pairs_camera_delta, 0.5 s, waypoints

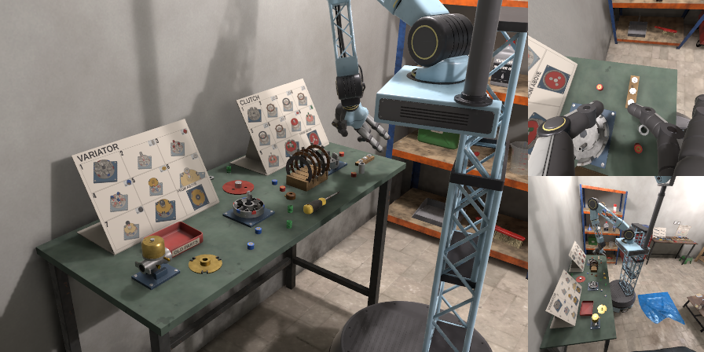R 337 -156 2030, 18 53 83, 85 34 -40, 40, tips 0 -33 176, 30 125 157, 0 30 178, -30 125 157. Camera 832, 0 -91 -42

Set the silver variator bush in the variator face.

position x=+33 y=+78 z=-45 rotation rx=+8.5 ry=-4.6 rz=-18.3 grip=-1 thumb thumb_x=+0 thumb_y=+0 thumb_z=+0 index index_x=+0 index_y=+0 index_z=+0 middle middle_x=+0 middle_y=+0 middle_z=+0 ring ring_x=+0 ring_y=+0 ring_z=+0
